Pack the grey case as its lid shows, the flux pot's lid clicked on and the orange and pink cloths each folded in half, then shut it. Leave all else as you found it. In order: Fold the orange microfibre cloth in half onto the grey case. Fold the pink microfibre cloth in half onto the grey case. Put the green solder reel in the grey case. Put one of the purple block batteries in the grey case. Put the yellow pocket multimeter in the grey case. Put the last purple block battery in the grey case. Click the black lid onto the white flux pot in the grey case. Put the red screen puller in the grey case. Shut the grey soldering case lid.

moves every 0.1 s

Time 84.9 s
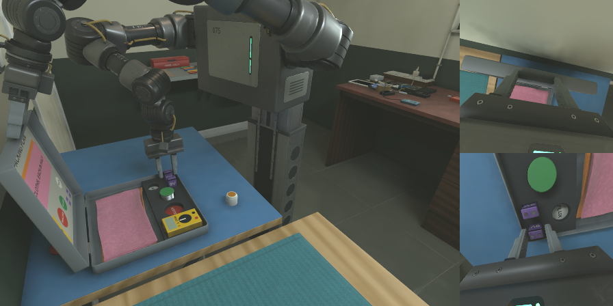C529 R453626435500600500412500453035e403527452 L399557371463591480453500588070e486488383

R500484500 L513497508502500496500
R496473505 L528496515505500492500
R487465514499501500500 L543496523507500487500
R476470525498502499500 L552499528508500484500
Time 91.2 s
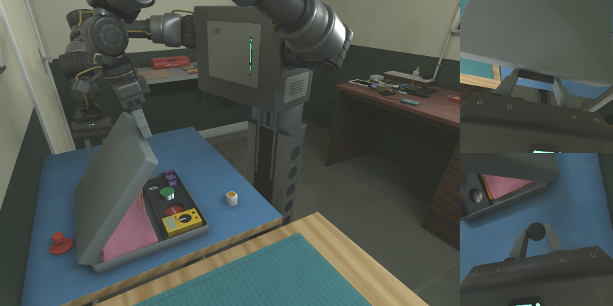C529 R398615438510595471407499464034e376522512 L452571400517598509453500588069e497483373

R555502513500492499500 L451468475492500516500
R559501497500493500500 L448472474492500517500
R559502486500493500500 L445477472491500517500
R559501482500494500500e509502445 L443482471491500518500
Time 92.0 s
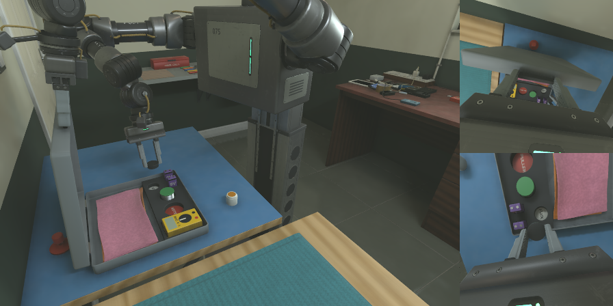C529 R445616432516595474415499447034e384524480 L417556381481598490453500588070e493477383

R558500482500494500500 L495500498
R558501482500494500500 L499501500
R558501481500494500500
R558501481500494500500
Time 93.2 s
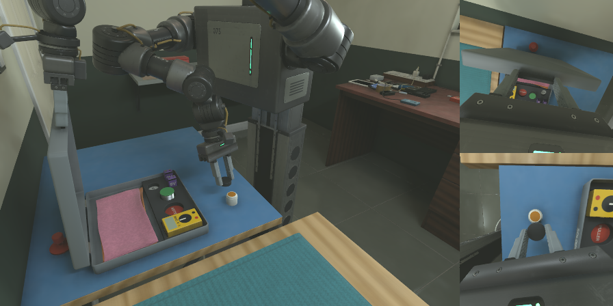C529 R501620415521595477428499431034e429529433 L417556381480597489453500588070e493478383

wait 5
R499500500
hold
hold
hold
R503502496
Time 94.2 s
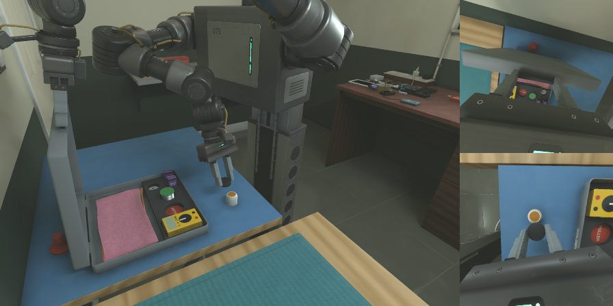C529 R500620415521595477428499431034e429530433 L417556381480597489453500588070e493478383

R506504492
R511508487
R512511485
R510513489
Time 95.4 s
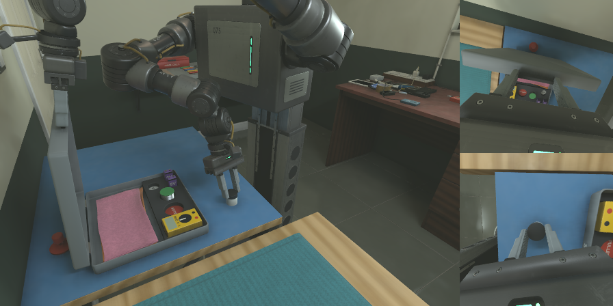C529 R505627410521595476428499431034e433540433 L417556381480597489453500588070e493477383

hold
R499505500
R499500500
R499489500
R498475500
R493458502
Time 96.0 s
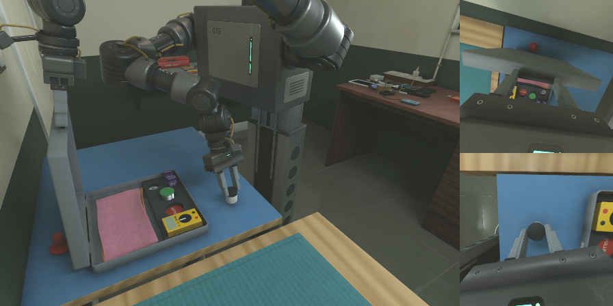C529 R505623410521595477428499431034e433537432 L417556381480597489453500588070e493477383

R485452504
R467463509
R451482513
R439495516
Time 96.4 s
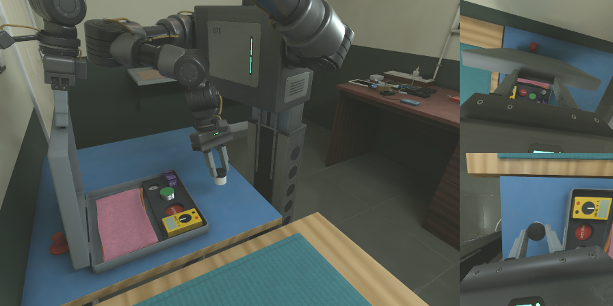C529 R494609412521595477428499431034e422525437 L417556381480597489453500588070e493477383

R438500516
R438501516
R440501516
R439500516e455496552
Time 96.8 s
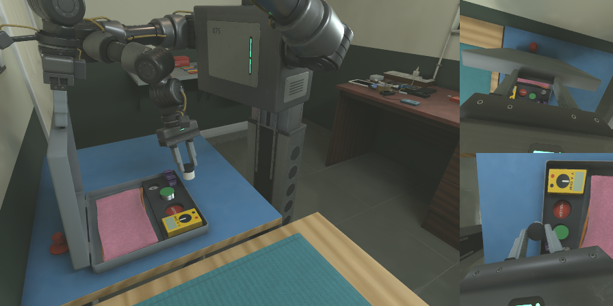C529 R473609417521595477428499431034e401526454 L417556381480597489453500588070e493477383

R438500516
R439500515
R442502515
R459507511
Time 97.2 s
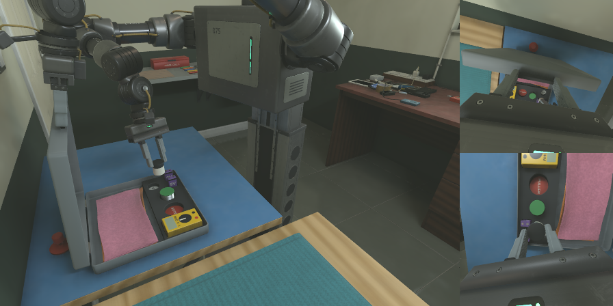C529 R447609424521595477428499431034e386525475 L417556381480597489453500588070e493477383

R478511505
R494510501
hold
hold
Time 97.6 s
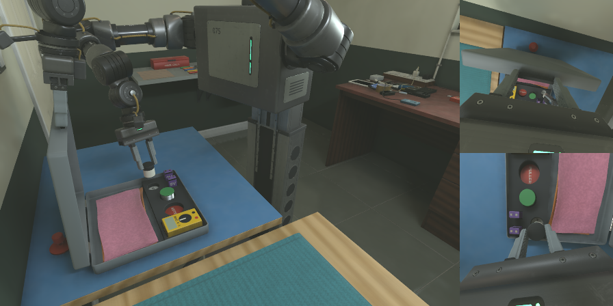C529 R441612425521595477428500431034e384527480 L417556381480597489453500588070e493477383

hold
R501506499
R502513497
R503522496
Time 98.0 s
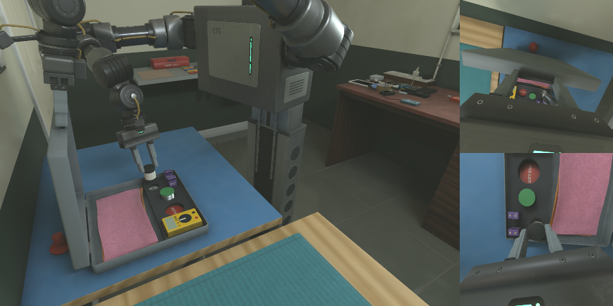C529 R442615424521595477428500431034e384529479 L417556381480597489453500588070e493477383

R503525496
R502524498
R501520499
R500515500
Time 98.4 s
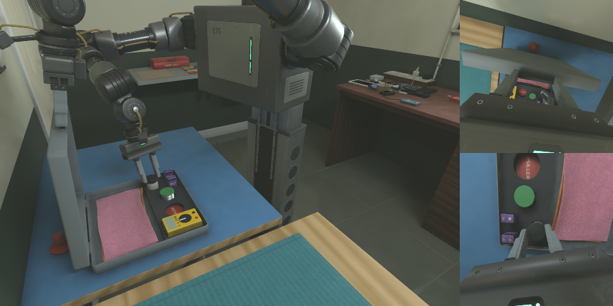C529 R443624423521595478428500431034e385536478 L417556381480597489453500588070e493477383

R499510500e501504499
R499505500
hold
hold
R499501500500501500510
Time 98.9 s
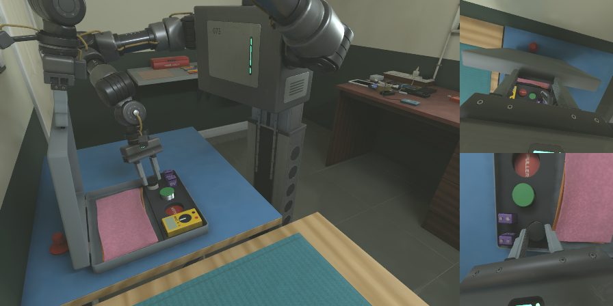C529 R443626423521595477428500431034e385537478 L417556381480597489453500588070e493478383

hold
hold
hold
R501494500
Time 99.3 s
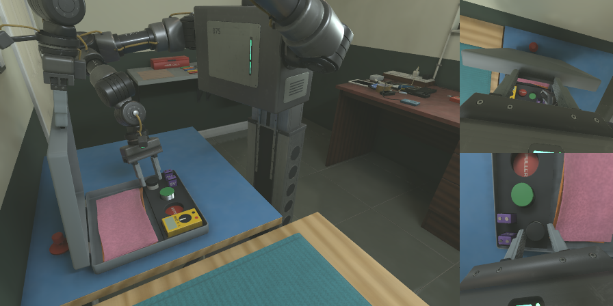C529 R442626423521595477427500432044e385538478 L417556381480597489453500588070e493477383

R501483500
R499468501
R495455503
R484456510500503500500
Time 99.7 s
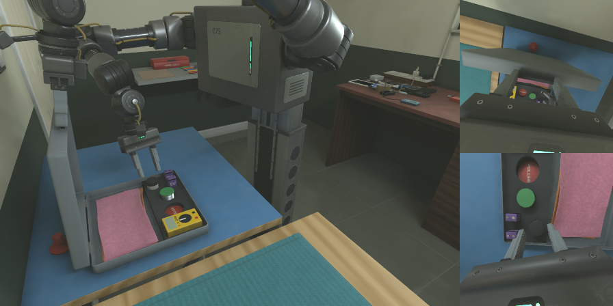C529 R442615424521595477427499432044e384530479 L417556381480597489453500588070e493477383

R468470521501506500500
R455485530501508500500 L505502503501500499500
R448493534500509500500e483491562 L513503507502500496500
R448494534500509500500 L528506515504500492500
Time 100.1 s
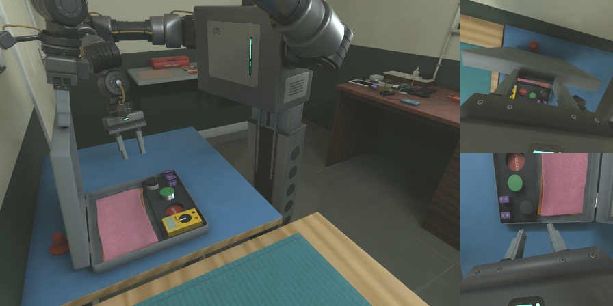C529 R427607433518595475421499439044e378523496 L419556382481598490453500588070e494477382

R450495534500509500500 L542511522507500487500
R450495533501510500500 L551516527508500484500
R447495532500511500500 L553521528509500482500
R449495516500512500496 L551526527509500483500
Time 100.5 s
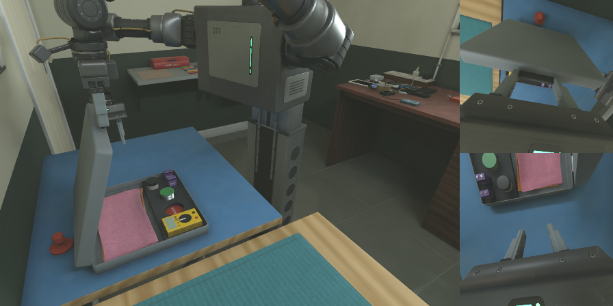C529 R407605446515595473414500450044e376521519 L436561391498600499453500588070e497476378

R456495491500514500500 L549530526509500483500
R470496464500514500500e500494473 L546533525508500485500
R486498448501513500500 L543537523507500486500
R498500440500511501500 L540540521506500489500
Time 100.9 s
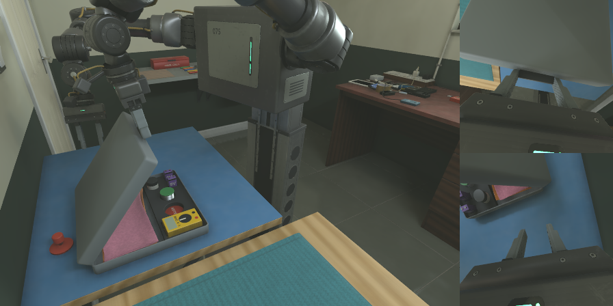C529 R395603436511595471406500466040e376520514 L454573401517598509453500588070e497484371

R504500439500510501500 L537542520504500492500
R505500438500509501500 L531540517502500495500
R505500438500509500500 L522532513
R505500438499509500500 L514521508
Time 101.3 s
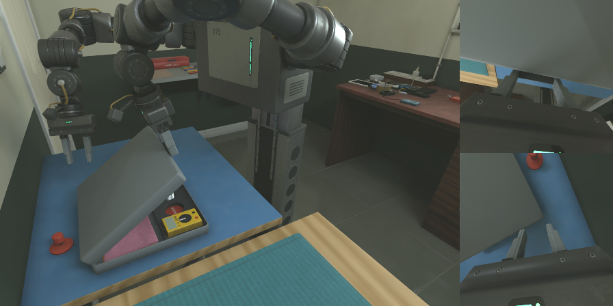C529 R396603413507595470402500478040e380520491 L465587407522597512453500588070e496495365

R504500439499510500500
R504500440499510501500
R505499439500510501500 L501500502
R505500439500509501500
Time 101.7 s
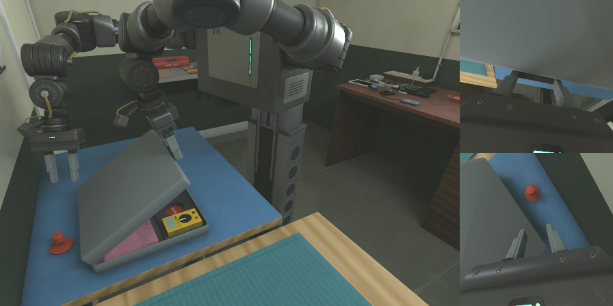C529 R398603393503595469401500489040e389522470 L467590408523597512453500588070e496496365

R505502438499509501500
R504509447499508501500
R503518461499506500500
R502523477499504500500
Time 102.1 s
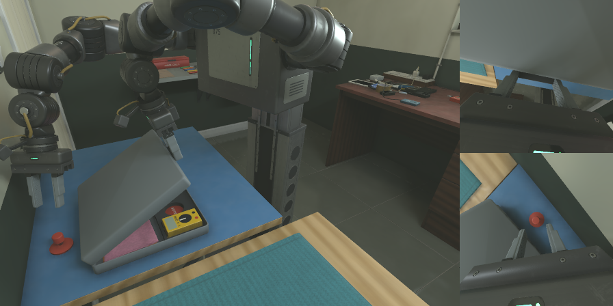C529 R400606369500595469400500501040e405526450 L467590408523597512453500588070e496496365

R501521490
R500515497
R500507500500500501500
hold
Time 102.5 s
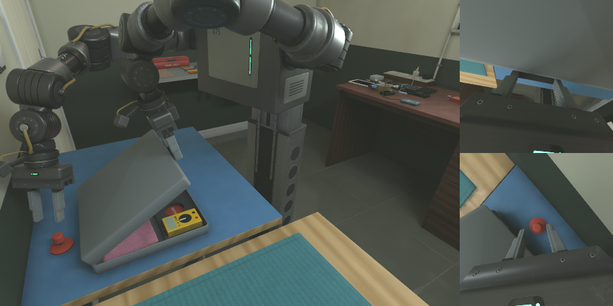C529 R400613367499595469400500503040e408530447 L467590408523597512453500588070e496496365

hold
hold
hold
hold
R500510501
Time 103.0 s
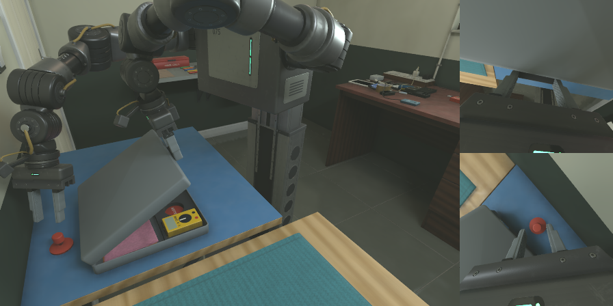C529 R400613366499595469400500503040e408530447 L467590408523597512453500588070e496496365

R500521501
R501532501
R501533500
R500527500
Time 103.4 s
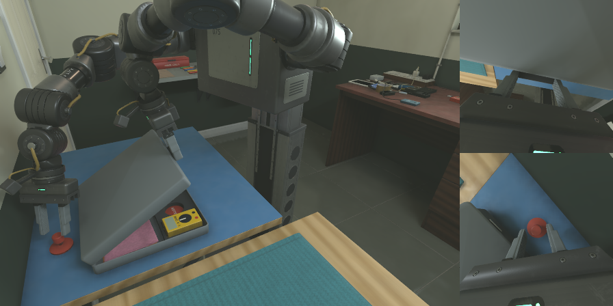C529 R400624366499595469400500503040e410537446 L467590408523597512453500588070e496496365

R500517501
R500508501
hold
hold
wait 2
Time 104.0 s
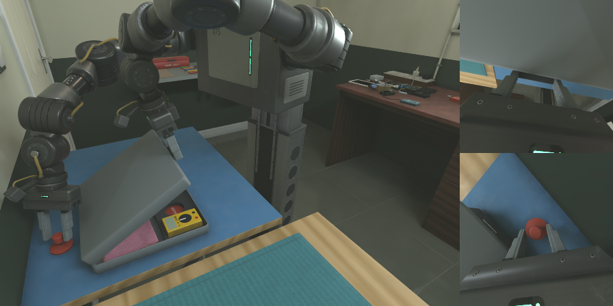C529 R400628366499595469400500503040e412540445 L467590408523597512453500588070e496497365

hold
hold
R501499501
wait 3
R500500500500500500460
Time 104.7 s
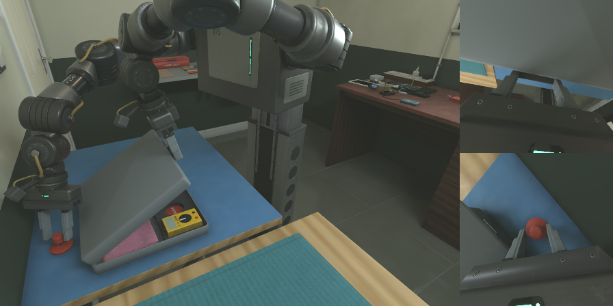C529 R400627367499595469400500503040e411540446 L467590408523597512453500588070e496497365

hold
hold
R500499501
hold
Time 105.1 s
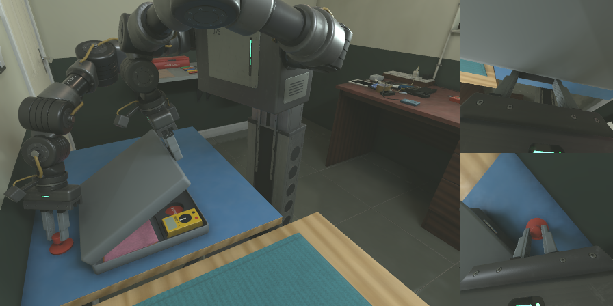C529 R400627367499595469400500503022e412540445 L467590408523597512453500588070e496497365

hold
R500493501
R500482501
R500466500
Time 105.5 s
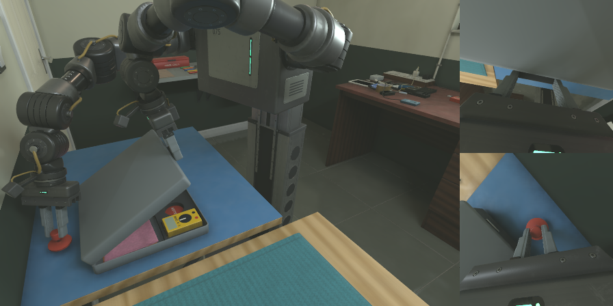C529 R400623367498595469400499503022e410538446 L467590408523597512453500588070e496497365

R501451500
R500447510
R498454527
R497470544
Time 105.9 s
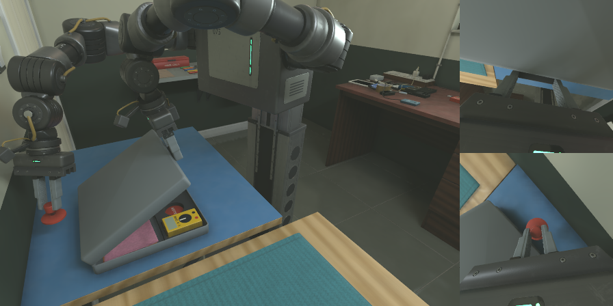C529 R400605372498595469400499503022e403526452 L467590408523597512453500588070e496497365

R495485555e459486551
R496496562e460492557
R496501564e466495556
R496502565
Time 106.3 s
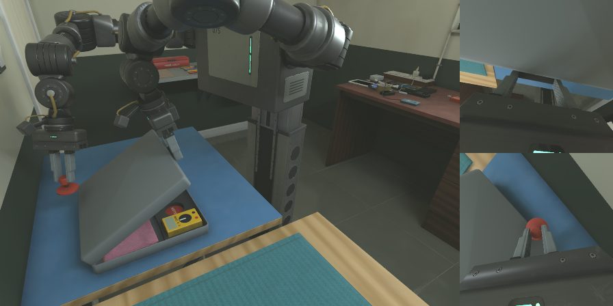C529 R398603395498595468400499503022e388522472 L467590408523597512453500588070e496496365

R496501564
R495501564
R495501564
R496501565 L498495500
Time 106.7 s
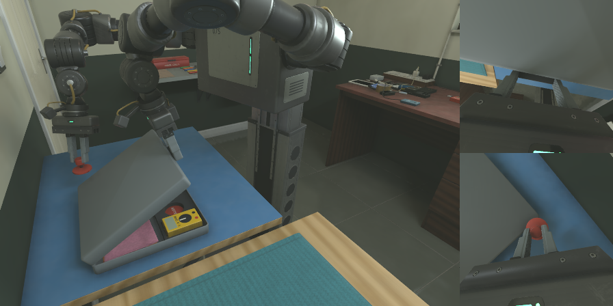C529 R395603419498595469400499503022e379522494 L467590408523597512453500588070e496496365

R496501564 L493487497
R498501563 L484475493500500500500
R501501563 L475464488499500502500
R511501551 L467458484497500506500
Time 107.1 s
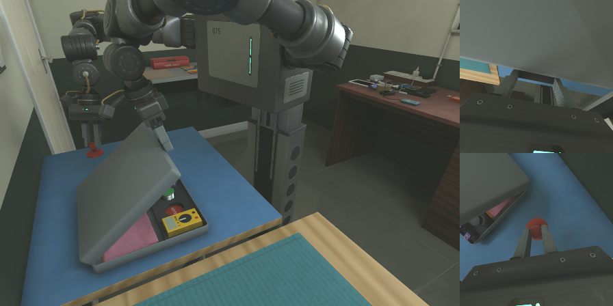C529 R395603443498595469400499503022e376522517 L461580404524596513453500588070e496492367

R524501529e501498516 L461458481495500509500
R533501504 L457461479494500513500e504469518
R535500487 L454464477493500515500
R532500479 L451468475491500516500
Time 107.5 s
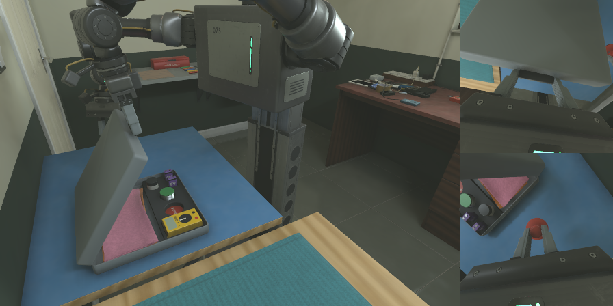C529 R406603444498595469400499503022e376521517 L445566396510599506453500588070e497480374

R530502477 L449473474491500517500
R530501476 L446477473491500518500
R530500475 L445482472491500518500
R530500475 L450487475492500516500
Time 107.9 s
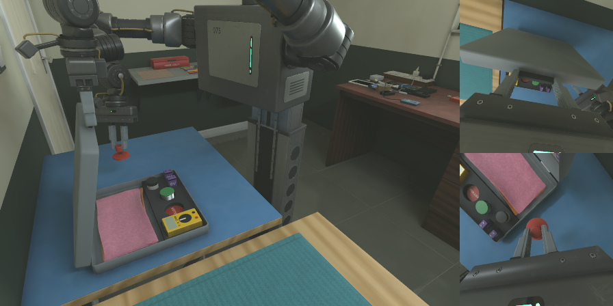C529 R418603435499595469400499503022e377521500 L426557386489599495453500588069e495477380

R530500476 L459492480493500513500
R530500476 L473496487495500509500
R530500476 L487499494
R530500477e518495457
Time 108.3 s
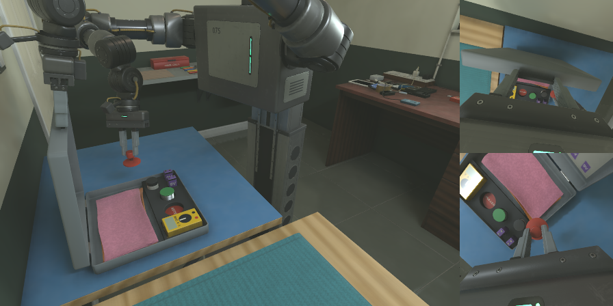C529 R430604426499595469400500503022e383521483 L417556381480597489453500588070e493478382

R530500477
R530500476
R531500476
R530500476
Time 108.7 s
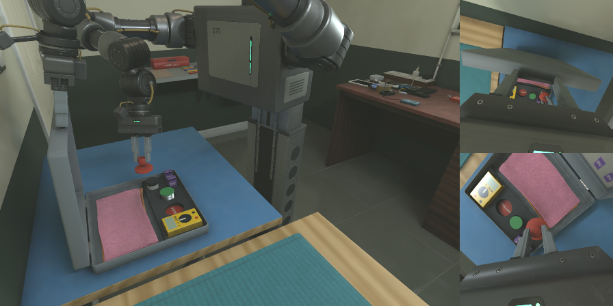C529 R440604418499595469400499503022e391519468 L417556381480597489453500588070e493478382

R530500477
R530500476
R530500476e529489467
R530501476e530485469
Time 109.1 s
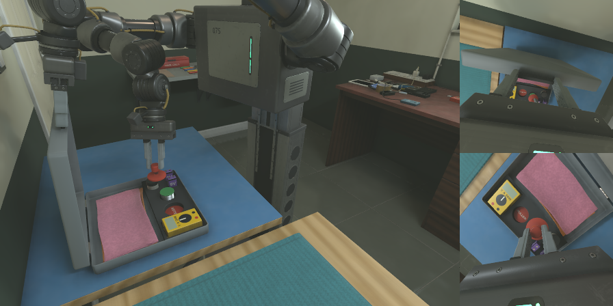C529 R453604408499595469400499503022e401519454 L417556381480597489453500588070e493478382

R530502477e529490472
R527509479e525505476
R521517483e521514480 L499500500
R513522489
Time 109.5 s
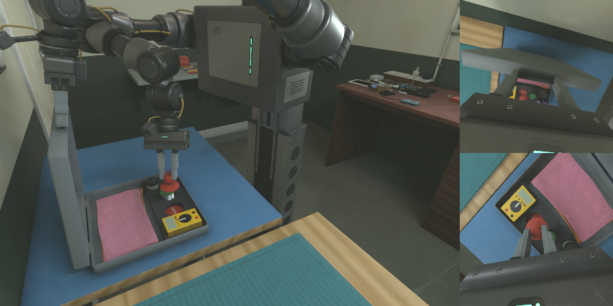C529 R462607401499595469400499503022e412518445 L417556381480597489453500588070e493478382

R507521495
R502515499
hold
hold
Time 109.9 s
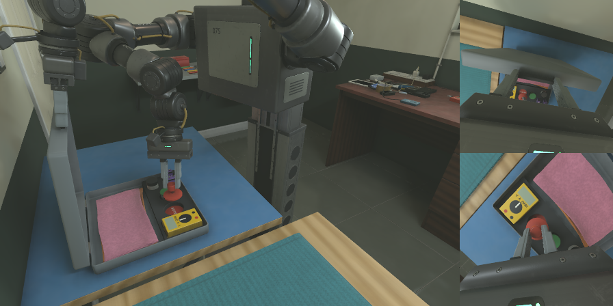C529 R464613400499595469400500503022e414523443 L417556381480597489453500588070e493478382

hold
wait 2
R500506498
R500513496
R500521494
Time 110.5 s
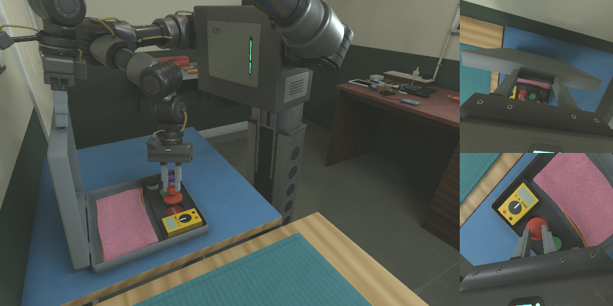C529 R464616399499595469400499503022e414525443 L417556381480597489453500588070e493478382

R499524494
R500523496
R500519499
R500514500
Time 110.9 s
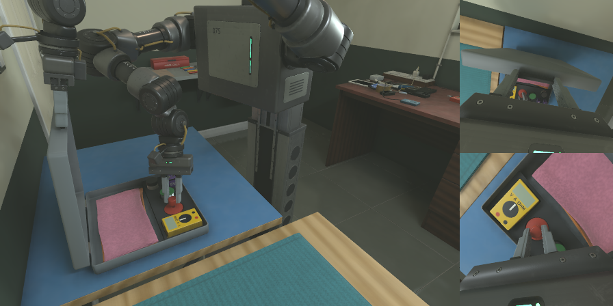C529 R464625398499595469400499503022e415532442 L417556381480597489453500588070e493478382

R499510500
R500505500
hold
hold
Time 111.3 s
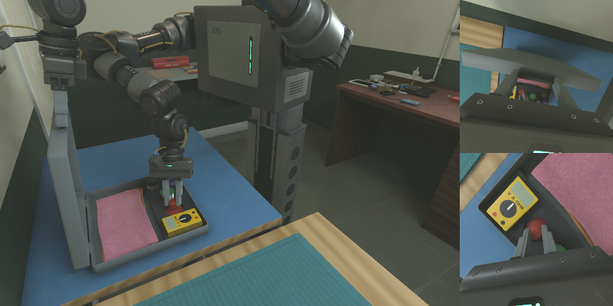C529 R464627398499595469400499503022e415534442 L417556381480597489453500588070e493478382

R500501500500500500510
R500501500500500500509
hold
hold
R500494500
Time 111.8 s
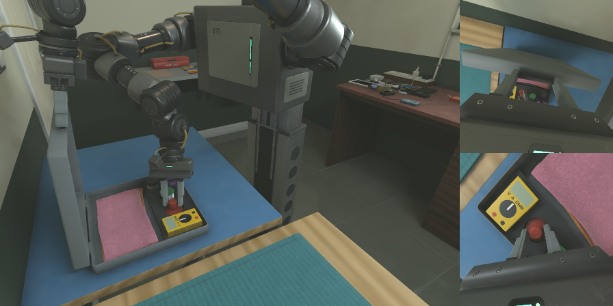C529 R464627397499595469400499503031e415535442 L417556381480597489453500588070e493478382

R500484500
R495472505500500500540
R488465514502500500540
R477468526504500500540
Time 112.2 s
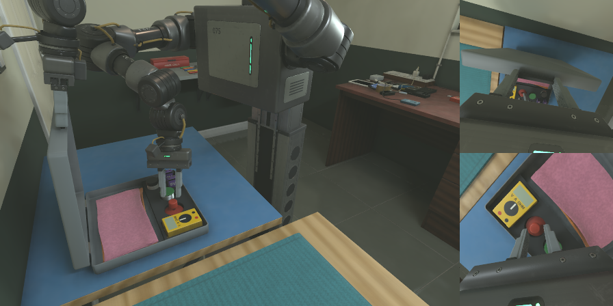C529 R462618399498595470400499503036e412528444 L417556381480597489453500588070e493478382

R467479536505500499540e469477528
R460489542506500499540e465484535
R458493545506500499527e463487541
R459495545507500500500e467490541
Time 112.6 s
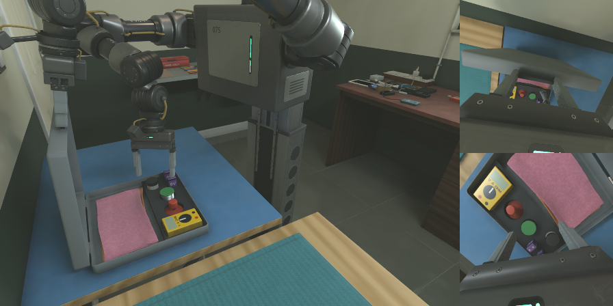C529 R448612414499597476400500503092e399520456 L417556381480597489453500588070e493478382

R459494545507500500500e470489543
R460494545507500500500
R459493545507500500500
R459494545507500500500 L505501503501500499500
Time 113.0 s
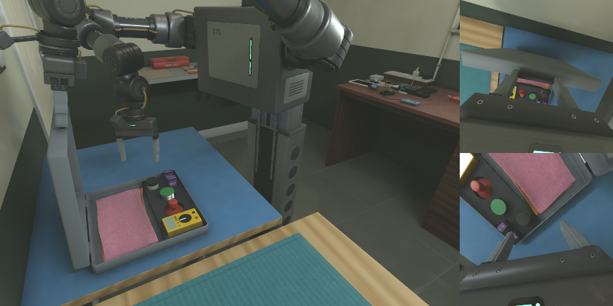C529 R432609431499599485400499503092e388516474 L417556381480597489453500588070e493479382

R459494544506500500500 L514502508502500496500
R460494545506500499500 L528505515505500492500
R460493545506500499500e486490553 L541510522507500487500
R459493545507500500500 L550515526508500484500
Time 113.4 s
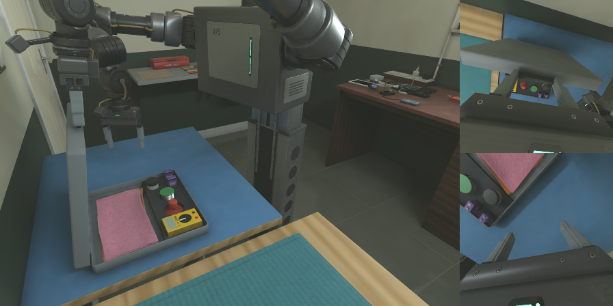C529 R416607448500600492400500503092e379514495 L426557386488599493453500588070e495477380

R459495544507500500500 L552520528509500483500
R467500536506500500500 L551525527509500483500e503508489
R479506523 L549529526509500483500
R491508509 L547533525508500484500
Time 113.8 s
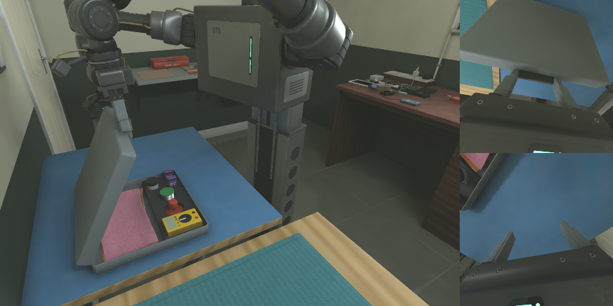C529 R403606462500600499400500502092e377513510 L445566396508600504453500588069e497479375

R497506503 L544536523507500486500
L540539522506500489500
L537542520504500492500
L534545519
